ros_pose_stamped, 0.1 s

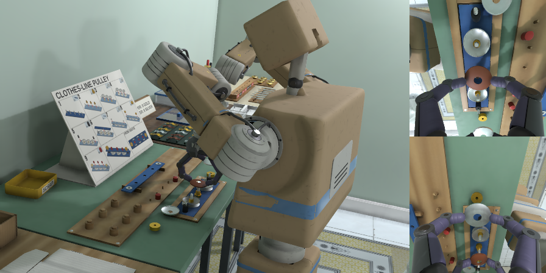R 316 -152 59, 0 0 -100, -98 -19 0, 41, tips 0 -30 130, 0 28 131. L 278 -8 46, 0 0 -100, 98 21 0, 41, tips 0 30 130, 0 -28 131. Base. Camera -325 1147 635, 44 -84 -32, -87 -49 9
right_pose: {position: {x: 0.3159, y: -0.1516, z: 0.0588}, orientation: {x: -0.770, y: 0.638, z: 0.000, w: 0.002}}
right_gripper: {position: 0.0410}
right_thumb: {thumb_x: 0.0000, thumb_y: -0.0298, thumb_z: 0.1304}
right_index: {index_x: 0.0000, index_y: 0.0278, index_z: 0.1312}
left_pose: {position: {x: 0.2785, y: -0.0077, z: 0.0459}, orientation: {x: 0.630, y: 0.777, z: 0.000, w: 0.003}}
left_gripper: {position: 0.0412}
left_thumb: {thumb_x: 0.0000, thumb_y: 0.0302, thumb_z: 0.1299}
left_index: {index_x: 0.0000, index_y: -0.0276, index_z: 0.1312}
base: {forward: 0.0000, left: 0.0000, turn_left: 0.000}

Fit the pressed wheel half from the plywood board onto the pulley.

right_pose: {position: {x: 0.3159, y: -0.1518, z: 0.0588}, orientation: {x: -0.770, y: 0.638, z: 0.000, w: 0.002}}
right_gripper: {position: 0.0264}
right_thumb: {thumb_x: 0.0000, thumb_y: -0.0233, thumb_z: 0.1280}
right_index: {index_x: 0.0000, index_y: 0.0168, index_z: 0.1272}
left_pose: {position: {x: 0.2863, y: -0.0013, z: 0.0547}, orientation: {x: 0.623, y: 0.782, z: -0.005, w: 0.007}}
left_gripper: {position: 0.0265}
left_thumb: {thumb_x: 0.0000, thumb_y: 0.0254, thumb_z: 0.1281}
left_index: {index_x: 0.0000, index_y: -0.0186, index_z: 0.1281}
base: {forward: 0.0000, left: 0.0001, turn_left: 0.000}
